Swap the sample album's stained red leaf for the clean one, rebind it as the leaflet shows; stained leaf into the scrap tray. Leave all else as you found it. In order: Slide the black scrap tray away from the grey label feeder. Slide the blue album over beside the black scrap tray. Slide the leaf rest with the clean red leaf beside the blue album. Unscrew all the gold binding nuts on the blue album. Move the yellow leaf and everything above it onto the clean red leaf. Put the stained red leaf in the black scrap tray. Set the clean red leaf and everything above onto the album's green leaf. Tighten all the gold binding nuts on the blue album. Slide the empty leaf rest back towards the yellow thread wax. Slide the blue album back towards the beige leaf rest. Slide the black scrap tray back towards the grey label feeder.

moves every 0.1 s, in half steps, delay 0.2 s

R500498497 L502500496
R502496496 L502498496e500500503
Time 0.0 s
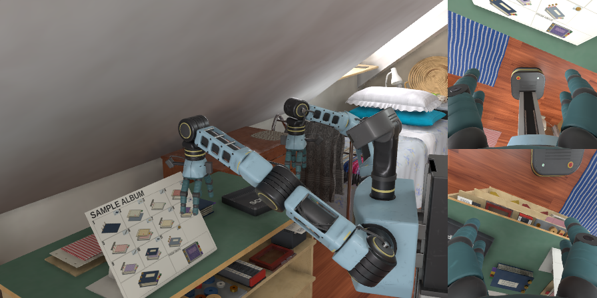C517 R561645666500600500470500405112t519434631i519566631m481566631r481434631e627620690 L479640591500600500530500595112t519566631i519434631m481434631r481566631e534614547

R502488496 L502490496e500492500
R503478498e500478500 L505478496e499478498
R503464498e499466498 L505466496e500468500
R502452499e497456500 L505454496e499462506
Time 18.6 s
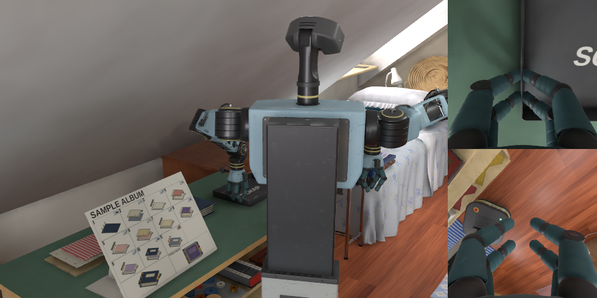C517 R636675699500600500598500520020t519482631i519518631m481518631r481482631e674585642 L511703748500600500563500578000t519505629i519494630m481493630r481505630e481607690

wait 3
L499496498
hold
hold
Lt500480488i500530479m500530479r500471480
Lt500499500i500499500m500501500r500501500
Lt500502500i500498500m500498500r500502500
Lt500504500i500496500m500496500r500504500
Lt500511500i500490500m500490500r500511500
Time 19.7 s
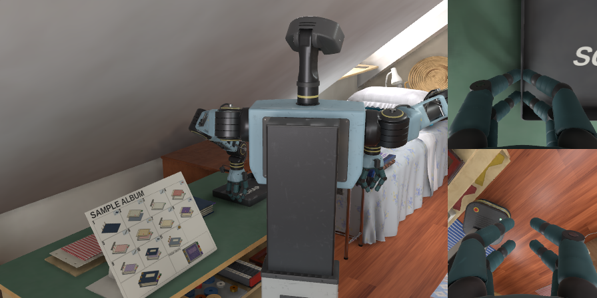C517 R636675699500600500598500520020t519482631i519518631m481518631r481482631e674585642 L511703748500600500563500578000t519506630i519492631m481492631r481507630e481607690

Lt500517500i500485499m500485499r500516500
Lt500513501i500488500m500488500r500513501
Li500493500m500493500
Lt500501501
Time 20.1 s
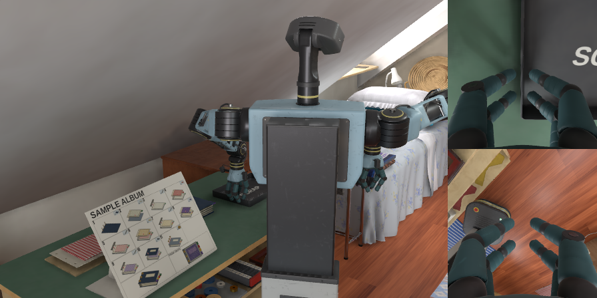C517 R636675699500600500598500520020t519482631i519518631m481518631r481482631e674585642 L511703748500600500563500578022t519520630i519481630m481481631r481518630e481607690

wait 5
L499500496
hold
hold
hold
L501490497
L501482497
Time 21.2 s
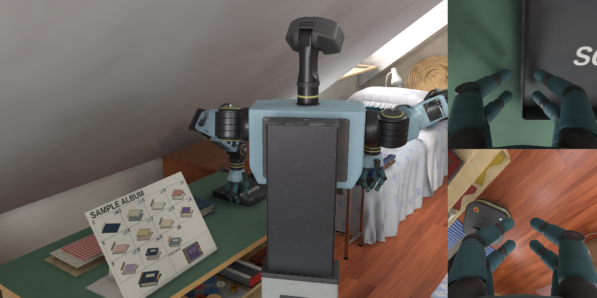C517 R636675699500600500598500520020t519482631i519518631m481518631r481482631e674585642 L511703748500600500563500578030t519523631i519477631m481477631r481523631e481607690

L501464497
L501450497
L501440497
L499434498
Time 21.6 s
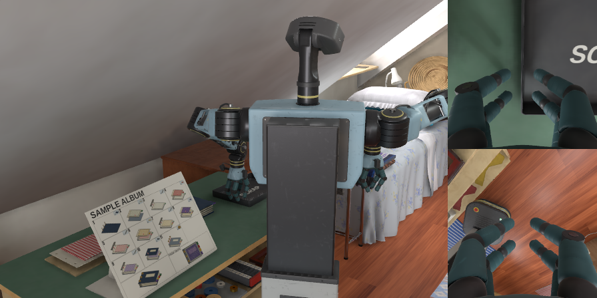C517 R636675699500600500598500520020t519482631i519518631m481518631r481482631e674585642 L511700748500600500563500578030t519523631i519477631m481477631r481523631e480605690

L499434498
L498436497
L501448497
L501462497e498478501
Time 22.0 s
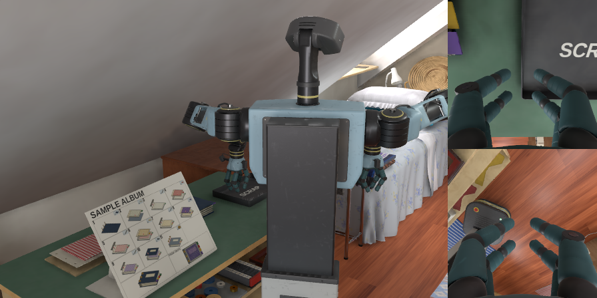C517 R636675699500600500598500520020t519482631i519518631m481518631r481482631e674585642 L511689748500600501563499578030t519523631i519477631m481477631r481523631e476600689

L501478497
hold
hold
hold
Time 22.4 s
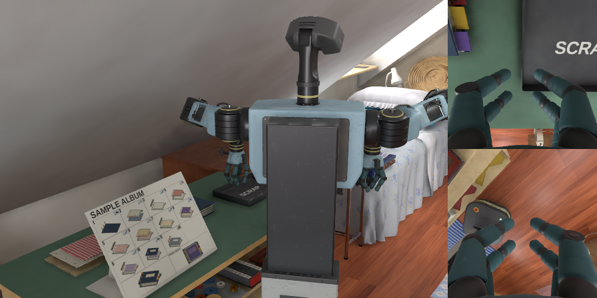C517 R636675699500600500598500520020t519482631i519518631m481518631r481482631e674584642 L511683748500600500563500578030t519523631i519477631m481477631r481523631e474595688

hold
L488498493t500512500i500488501m500488501r500512500
L473496489t500524500i500476501m500476501r500524500
L445492479t500534500i500466500m500466500r500534500
L421488471t500532499i500466499m500466499r500534499
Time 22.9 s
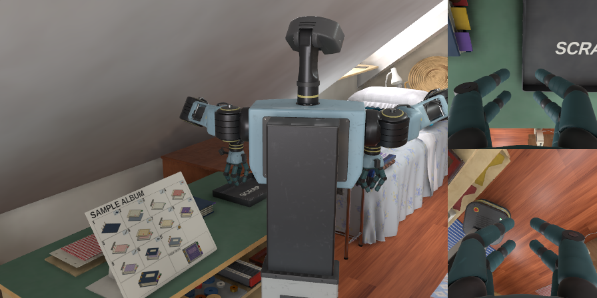C517 R636675699500600500598500520020t519482631i519518631m481518631r481482631e674584642 L510683748500600500563500578040t519529632i519472631m481472631r481528631e474595688

L399486464t500521499i500476499r500524499
L388484462
L384484460
L381484459498498501500t500501500
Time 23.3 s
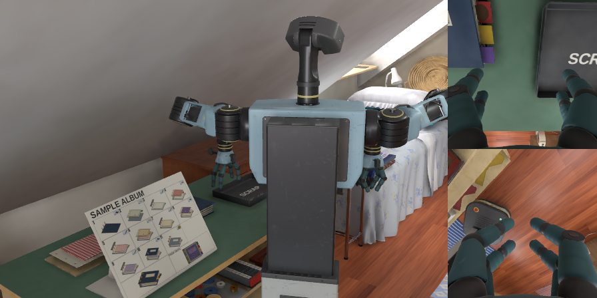C517 R636675699500600500598500520020t519482631i519518631m481518631r481482631e674584642 L497681743500600501563499578112t519564631i519436631m481437631r481563631e465594683

L383484458
L380484458
L380484458
L383484458
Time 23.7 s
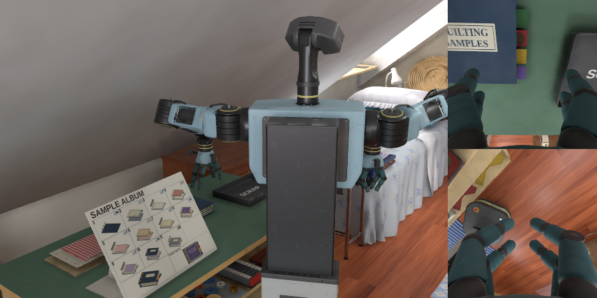C517 R636675699500600500598500520020t519482631i519518631m481518631r481482631e674585642 L477679737500600500563500578112t519566631i519434631m481434631r481566631e453593672

L389486461
L399486464
L418488471
L442492479
